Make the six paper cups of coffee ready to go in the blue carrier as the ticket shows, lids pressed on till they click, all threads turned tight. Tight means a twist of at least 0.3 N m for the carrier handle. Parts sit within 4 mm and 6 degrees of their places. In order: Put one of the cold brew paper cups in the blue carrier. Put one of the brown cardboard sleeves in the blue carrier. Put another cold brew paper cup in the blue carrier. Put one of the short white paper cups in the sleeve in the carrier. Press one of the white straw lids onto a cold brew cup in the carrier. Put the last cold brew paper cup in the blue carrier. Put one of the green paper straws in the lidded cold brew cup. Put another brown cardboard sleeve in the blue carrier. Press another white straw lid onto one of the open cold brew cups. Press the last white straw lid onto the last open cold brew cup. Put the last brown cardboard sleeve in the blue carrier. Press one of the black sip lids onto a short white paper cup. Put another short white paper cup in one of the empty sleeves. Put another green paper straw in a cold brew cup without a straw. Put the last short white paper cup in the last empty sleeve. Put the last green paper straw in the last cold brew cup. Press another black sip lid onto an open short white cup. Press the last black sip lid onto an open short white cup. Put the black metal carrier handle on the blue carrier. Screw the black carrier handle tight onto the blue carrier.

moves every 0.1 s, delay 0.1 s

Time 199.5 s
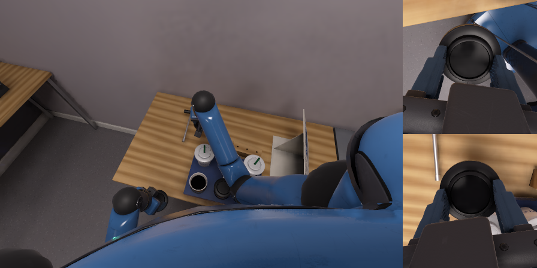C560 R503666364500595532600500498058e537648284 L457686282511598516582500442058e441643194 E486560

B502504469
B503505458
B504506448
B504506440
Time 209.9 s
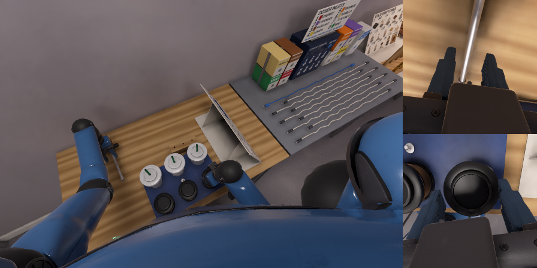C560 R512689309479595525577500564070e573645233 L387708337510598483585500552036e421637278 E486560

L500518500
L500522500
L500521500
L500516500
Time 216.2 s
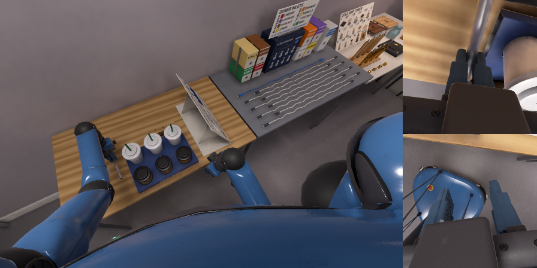C560 R511682319474594523567500575046e565648236 L388711336509599487585500553011e421638277 E486560

R483474541501482501500 L511476500514501508500
R475477537500483500500 L514475500515502509500
R467480532499483499500 L515475500515502510500
R459484528499484498500 L515474501516502509500
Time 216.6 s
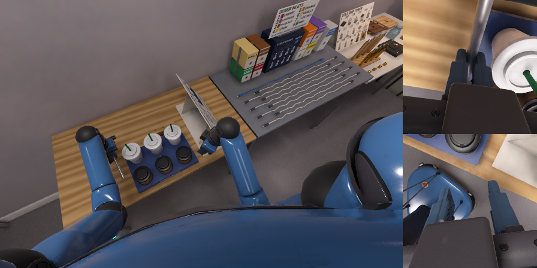C560 R501671336468593515544500590046e551652259 L394701336495600508586500551011e431647262 E486560

R455488523499485497500 L516474502516502509500
R452491519499486496500 L517474504516501509500
R451493518499487496500 L518475506517501509500
R452494519500487496500 L518475508517502509500
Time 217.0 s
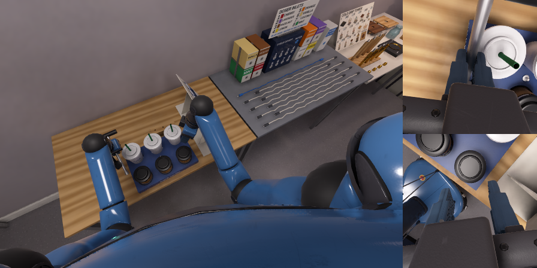C560 R481666347470595506522501597046e538649281 L401689338482593532587500549011e440651248 E486560

R453493520500487496500 L519475510516502509500
R453491519500487496500 L518476513516502509500
R454489519500486495500 L518477516516503508500
R455485518501485494500 L517478518517503508500
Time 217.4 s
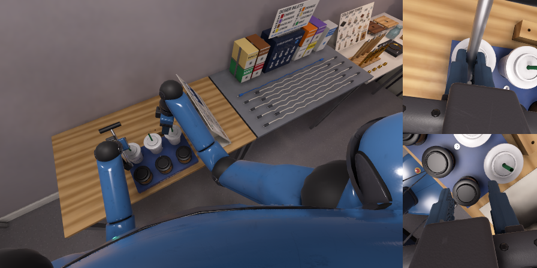C560 R460663355477597500502501600046e522640297 L409679343471579554588500547011e445652237 E486560

R455480515501485493500 L515480519517503508500
R456475511502485493500 L513483520517502508500
R458472509502485493500 L511488520517501508500
R460470506503485492500 L510492519517501508500
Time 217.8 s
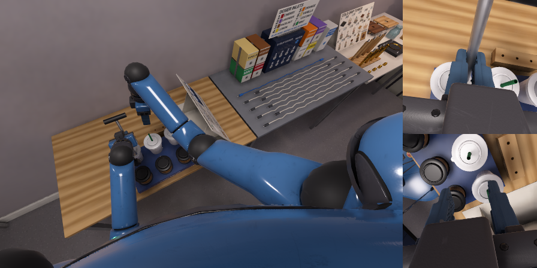C560 R440654361488599497478501598046e503623309 L415670351465559573590500544011e446652231 E486560

R462471505503486492500 L508496518517501508500
R470479503503489494500 L506500518517501508500
R478488500502492497500 L507503517516501508500
R486494498501495500500 L508505514510502509500
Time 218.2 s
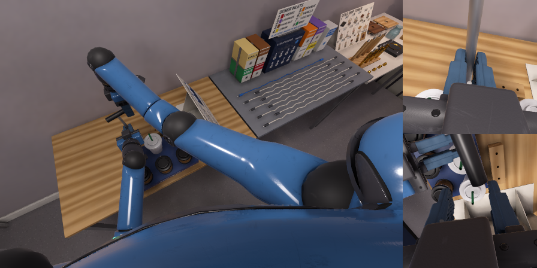C560 R427644364501600499461501592046e488601314 L418669360459532585590496544015e446652230 E486560

L507504511506503508500
L503503505503502505500
L501501501
hold
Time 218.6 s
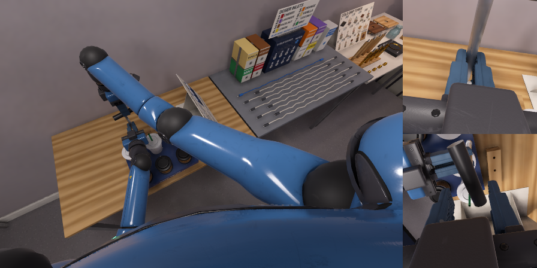C560 R424643363500600499458501591046e485596314 L420670363459521589591500542011e446652231 E486560

hold
hold
hold
R501502500500497500500
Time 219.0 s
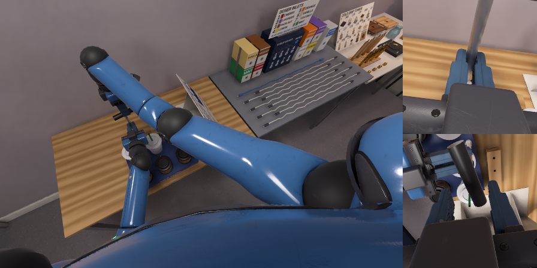C560 R424643363500600499458501591046e485597314 L420670363459521589591500542011e446652231 E486560

R501505501500493500500
R501509502500490499500
R501512502500489499500
R500516502500491500500
